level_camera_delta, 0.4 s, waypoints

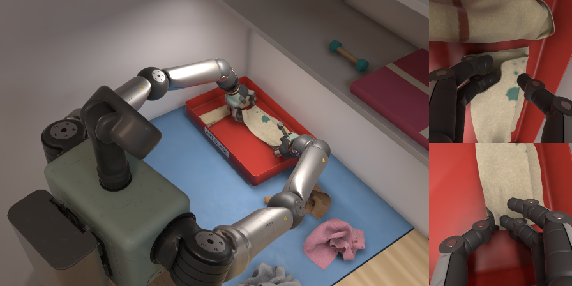R 254 1305 1215, -16 73 66, 80 -30 52, 0, tips 0 -11 145, 23 18 147, 0 6 146, -23 18 147. L 127 1300 1415, 37 89 26, 74 -45 50, 25, tips 0 31 145, 23 -18 146, 0 -12 147, -23 -41 146. Base. Camera 1349, 0 73 69, 100 -1 0

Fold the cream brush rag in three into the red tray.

Rt500503500i500500500m500495498r500500500 L494498509500500500501t500500500i500501500m500500499r500500500 B500500500
